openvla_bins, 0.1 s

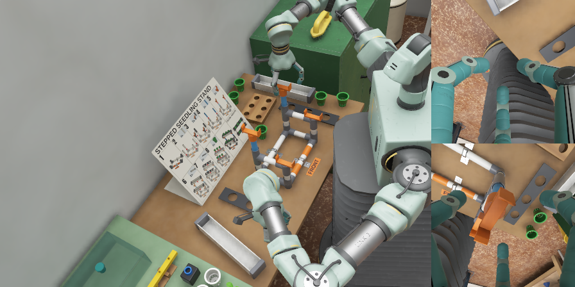R 254 -228 1528, 19 64 74, 54 -70 47, 98, tips 0 -57 146, 49 28 147, -49 28 147. L 172 259 1240, 22 63 75, -70 -43 57, 40, tips 0 28 146, 24 -14 147, -24 -14 147. Base. Camera 1329, -20 -63 -75

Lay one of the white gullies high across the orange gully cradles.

132 116 135 128 128 128 177 128 128 128 128 128 128 128 128 128 128 128 128 128 128 128 71 128 128 128 128 128 128 128 128 128 128 128 128
